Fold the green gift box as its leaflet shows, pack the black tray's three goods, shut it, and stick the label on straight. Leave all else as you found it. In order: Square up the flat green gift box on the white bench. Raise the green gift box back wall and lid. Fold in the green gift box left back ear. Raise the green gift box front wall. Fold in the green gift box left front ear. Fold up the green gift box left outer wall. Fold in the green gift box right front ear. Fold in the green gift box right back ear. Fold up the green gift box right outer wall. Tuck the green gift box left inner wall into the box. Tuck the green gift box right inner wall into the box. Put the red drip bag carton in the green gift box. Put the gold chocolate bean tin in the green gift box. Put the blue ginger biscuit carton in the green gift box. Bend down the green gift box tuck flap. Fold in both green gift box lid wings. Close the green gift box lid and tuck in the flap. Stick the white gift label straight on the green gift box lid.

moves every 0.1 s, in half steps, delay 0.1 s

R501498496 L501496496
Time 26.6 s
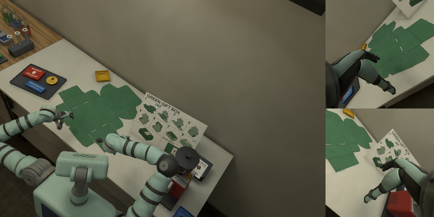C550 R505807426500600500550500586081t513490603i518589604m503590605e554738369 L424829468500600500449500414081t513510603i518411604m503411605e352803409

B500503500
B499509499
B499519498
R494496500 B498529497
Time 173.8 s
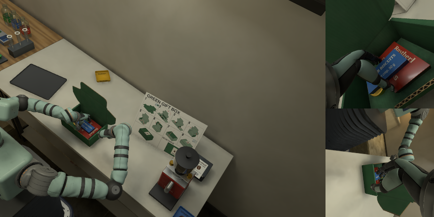C550 R483823448505593537400503507030t512518604i518561606m504561605e501801364 L445854485500600500442500419081t513508604i518414605m503414606e359819485

hold
L494472498t500497501i500503501m500503500
L495444496t500491501i500509501m500509500
L493418496502500499500t500485501i500512501m500512500
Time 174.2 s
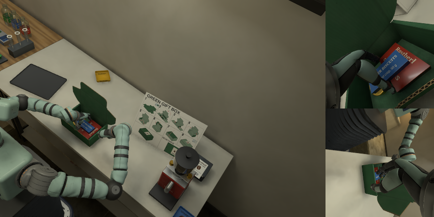C550 R483823448505593537400503507030t512518604i518561606m504561605e501801364 L445848485500600500442500419079t513507604i518415606m503415605e360817486

L491400495505500497500i500511500m500512500
L489390501508500494500t500490500i500509500m500512500e513456520
L486386506514500489500t500490500i500510500m500512500
L483386509519500487500t500488500i500510500m500512500
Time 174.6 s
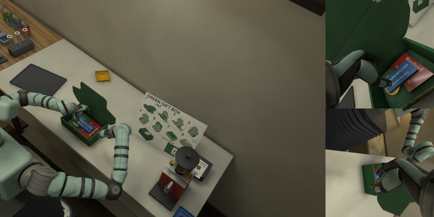C550 R483823448505593537400503507030t512518604i518561606m504561605e501801364 L443825486505600507442509419050t513492605i518429606m503430605e362809490

L482386511521500485500i500510500m500505500
L484386512521500485500t500497500i500505500m500505500
L485388514521500485500t500497500i500504500m500503500
L495392526520498487500t500497499i500504499
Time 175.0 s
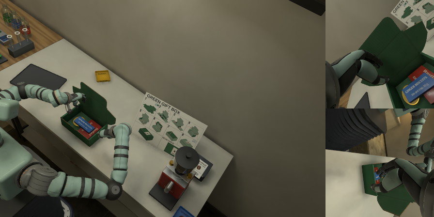C550 R483823448505593537400503507030t512518604i518561606m504561605e501801364 L441801489517596522444528422034t513484605i518438606m503437605e362798495

L508402538518498489500t500499500i500501500
L525428551511500493500t500499500
L537458559i500499500
L533494551
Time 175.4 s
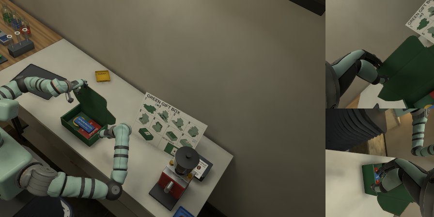C550 R483823448505593537400503507030t512518604i518561606m504561605e501801364 L446785500521593530446537424031t513483605i518439606m503439605e365789496

L523524536
L512534522
L505528512
L501514504
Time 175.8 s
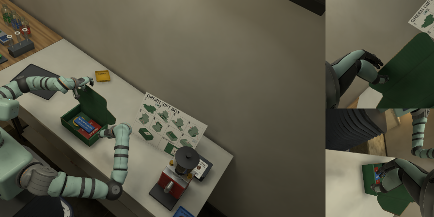C550 R483823448505593537400503507030t512518604i518561606m504561605e501801364 L450791506521593530446537425031t513482605i518439605m503439605e364791496

L498504499501500498500
hold
hold
Lt500497500i500503500m500503500
Lt500494500i500505500m500505500
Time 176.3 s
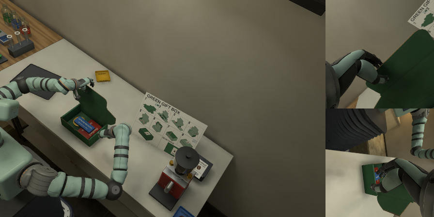C550 R483823448505593537400503507030t512518604i518561606m504561605e501801364 L451792506522593531446538425030t513482605i518440605m503439605e364792496

Li500505500m500505500
Lt500495500i500505500m500505500
Lt500495500i500505500m500505500
Lt500496500i500505500m500505500
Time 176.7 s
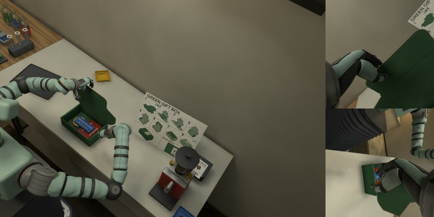C550 R483823448505593537400503507030t512518604i518561606m504561605e501801364 L450792506522593531446538425017t513476605i518446605m503445605e364792496

Lt500495500i500506500m500505500
Lt500495500i500506500m500505500
Lt500495500i500506500m500505500
Lt500494500i500506500m500506500
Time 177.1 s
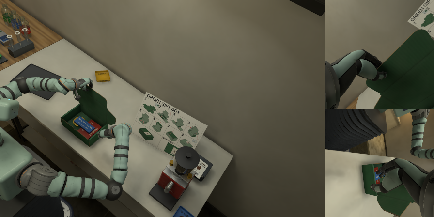C550 R483823448505593537400503507030t512518604i518561606m504561605e501801364 L450792506522593531446538425006t513470605i518453606m503451606e364792496

Lt500494500i500506500m500506500
Lt500497499i500503499m500502499
Lt501491496i499507496m500501498
Lt502482492i498511494m500503497
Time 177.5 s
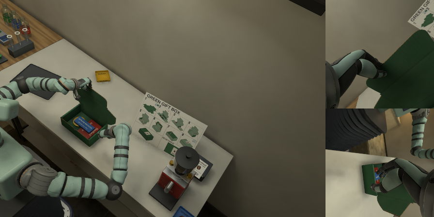C550 R483823448505593537400503507030t512518604i518561606m504561605e501801364 L450791506522593530446537425003t513470606i518455606m503456605e364792496

L496498499t503477490i498513493m500505497
L492496493
L486494485t503481492
L483496478
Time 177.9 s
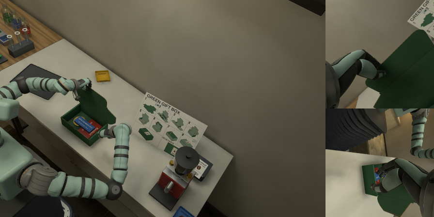C550 R483823448505593537400503507030t512518604i518561606m504561605e501801364 L449792505522593530446537425000t512467604i514456605m503455604e363793496

L482496478
L487496486
L493498494
hold
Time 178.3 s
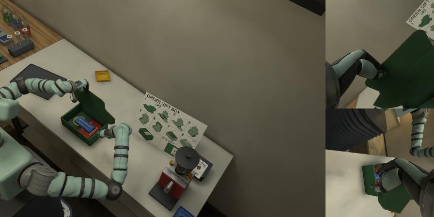C550 R483823448505593537400503507030t512518604i518561606m504561605e501801364 L447792502522593531446538425000t512467604i514456605m503456604e363794496

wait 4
L497496497
Lt502482492
L497496497
hold
hold
L485502481511500493500
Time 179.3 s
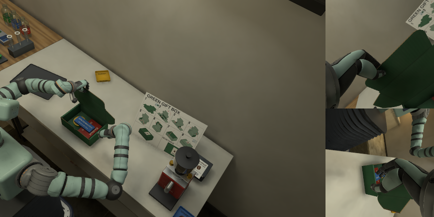C550 R483823448505593537400503507030t512518604i518561606m504561605e501801364 L447792502522593530446537425000t511466604i514456605m503456604e363794496

L473508465523500484500
L468518459534500477500e466536502
L468528461540500472500e462536501
L472540467543500467500i502514494m501506497e458536500
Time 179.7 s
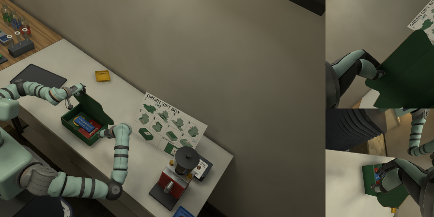C550 R483823448505593537400503507030t512518604i518561606m504561605e501801364 L443794495534581548453559434000t511466604i514456605m503455604e357801496

L478552477548500464500e461534499
L487562488550500465500t504484493i501514494m501506497e470528497
L495570496549500467500e481528494
L503566503547500468500e495526490
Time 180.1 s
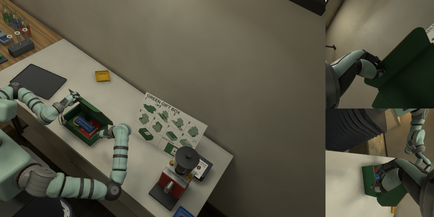C550 R483823448505593537400503507030t512518604i518561606m504561605e501801365 L438802490551546572474589462000t513464603i523454606m503453605e350808495

L505552506542500471500e503524488
L503540503533502479500t501482492i494513494
L503530503522502488500
L501508502500500500500
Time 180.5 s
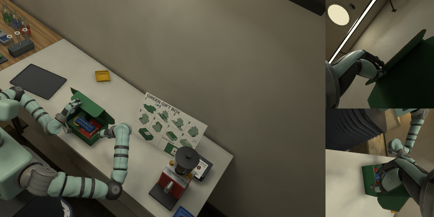C550 R483823448505593537400503507030t512518604i518561606m504561605e501801364 L439811491558512581493599490000t513465603i520453606m503452605e351812493

L498488501479498515500
L499468504462498529500i499516493e492474514
L500452508449500537500e497466518
L504444514447500539500e506468514
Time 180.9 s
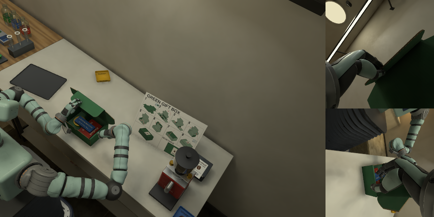C550 R483823448505593537400503507030t512518604i518561606m504561605e501801364 L440807491555533577481594473000t511465603i516453606m503452605e350808495

L506446514450500535500e517474507
L504464507468500522500
L499484502m500505498
L496494499
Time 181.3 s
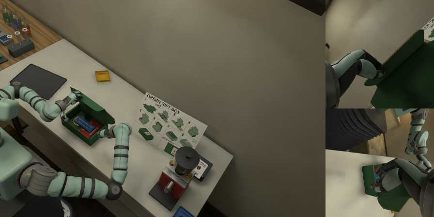C550 R483823448505593537400503507030t512518604i518561606m504561605e501801364 L441799493544564562463577448000t511465603i515454605m503454605e353805496

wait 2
Lt502486494i501512495m501504498
Lt501495499i501504499m500501500
Lt500501500i500499500m500499500
Lt500501500i500499500m500499500
Lt500502500i499498500m500498500
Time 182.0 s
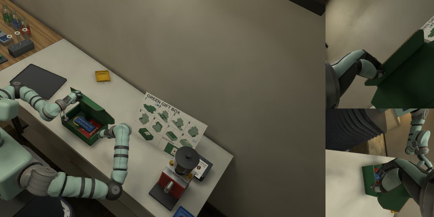C550 R483823448505593537400503507030t512518604i518561606m504561605e501801364 L441799493544564563463577448002t511467604i515452606m503452605e353805496

Lt500502500i499498500m500498500
Lt501506500i499494499m500494499
Lt501512500i501489499m500489499
Lt501513501i502489500m500489500
Lt501510501
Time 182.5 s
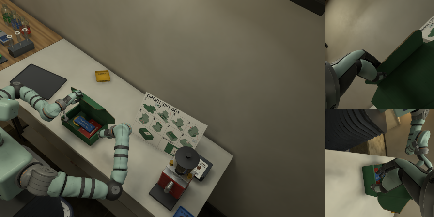C550 R483823448505593537400503507030t512518604i518561606m504561605e501801364 L441799493544564563463577448022t512476604i515442605m503442605e353805496

Li502497500
Lt501503500m501499500
hold
hold
hold
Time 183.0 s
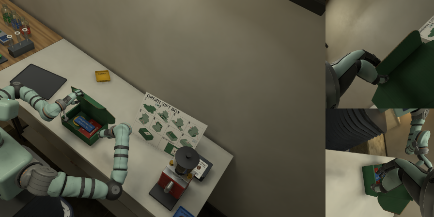C550 R483823448505593537400503507030t512518604i518561606m504561605e501801364 L441799493544564563463577448030t513482604i517439605m504439605e353805496

L496490499
L493482496499502502500
L478468483496508505500
L461458476490516512500
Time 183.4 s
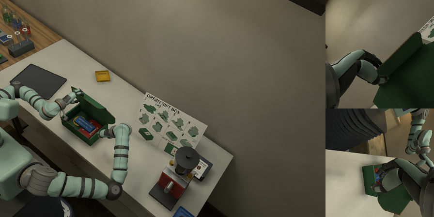C550 R483823448505593537400503507030t512518604i518561606m504561605e501801364 L439796491545566561460575448031t513482604i517439605m504439605e352804496

L455468497482532524500e434442535
L454482522477546535500e389406544
L453486532474550538500
L455488533472554540500
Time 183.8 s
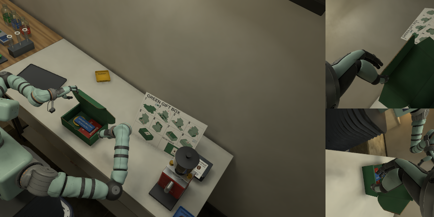C550 R483823448505593537400503507030t512518604i518561606m504561605e501801364 L430792493541584536429554455031t513482604i517439605m504439605e333788503

L459490534474556538500
L463492535480558534500
L468500538486562527500
L473508542494566521500e490508497
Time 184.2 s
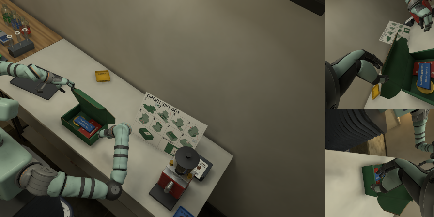C550 R483823448505593537400503507030t512518604i518561606m504561605e501801364 L421792500526596507405527486031t513482604i517439605m504439605e317777502

L475514543499570516500e514526502
L475520541502572513500
L478522539502572513500
L479518537503570511500
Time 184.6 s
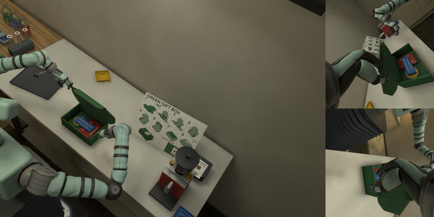C550 R483823448505593537400503507030t512518604i518561606m504561605e501801364 L416796508517598497407518531031t513482604i517439605m504439605e320781503

L480520534508570507500
R500496500501498498500 L483520530516568501500
R507488512507488496500 L486522525528562490500
R515480525515478492500 L488524519535558479500
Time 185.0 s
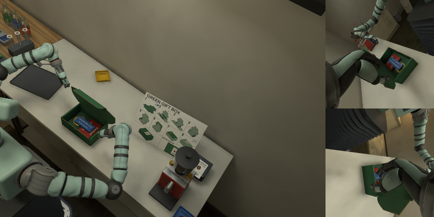C550 R484823450505592539400504503030t512518604i518561606m504561605e501801366 L412802517516599500439510578031t513482604i517439605m504439605e333783504

R522472538518470489500 L491526516537556473500
R526468547522464488500 L493524517538552470500
R529466550525462486500 L493524517536552469500
R529470550523464486500 L493526517536552471500
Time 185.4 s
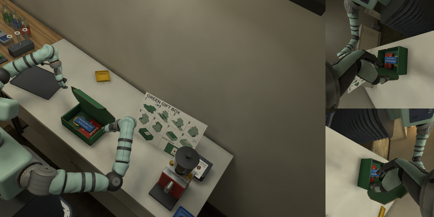C550 R490816460500584554403514478030t512518604i518561606m504561605e500799377 L412808521541590515476494597031t513482604i517439605m504439605e333790503

R518484553520468487500 L504530516533548472500
R504500557516476488500 L516534511528540475500
R493516552511488493500 L532538503519524485500
R484526541 L543536496
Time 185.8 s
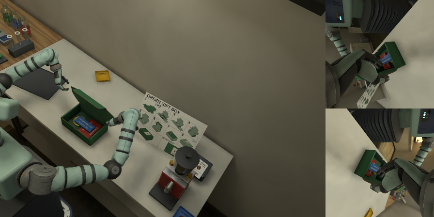C550 R492816473495578563410524463030t512518604i518561606m504561605e496798390 L416815524561578517502476597031t513482604i517439605m504439605e336798501

R484524527 L540528493
R489516517 L529520492
R491508508500500500500 L514508494
hold
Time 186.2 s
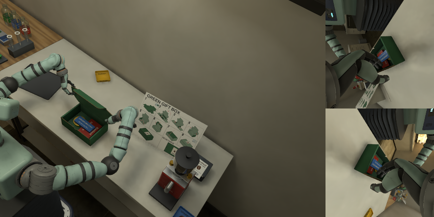C550 R489821478495578563410524463030t512518604i518561606m504561605e494800394 L423821523560578518503476597031t513482604i517439605m504439605e342801500

hold
hold
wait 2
L501498498
hold
